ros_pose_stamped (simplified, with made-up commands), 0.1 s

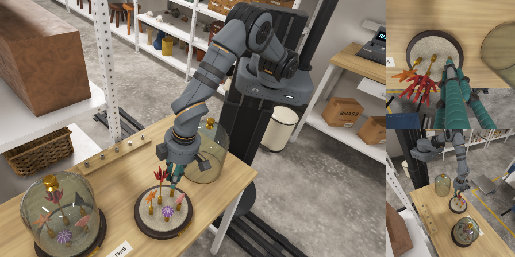R 548 -243 116, -1 -7 -100, -97 -23 3, 21. Base. Camera 1025 -158 759, -76 -8 -65, -20 97 12
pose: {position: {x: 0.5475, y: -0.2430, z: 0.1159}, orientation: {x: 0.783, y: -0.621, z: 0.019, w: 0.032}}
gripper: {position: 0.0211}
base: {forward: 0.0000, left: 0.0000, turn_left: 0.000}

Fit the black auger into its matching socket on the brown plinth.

pose: {position: {x: 0.5475, y: -0.2430, z: 0.1110}, orientation: {x: 0.783, y: -0.621, z: 0.020, w: 0.032}}
gripper: {position: 0.0178}
base: {forward: 0.0001, left: 0.0001, turn_left: 0.000}
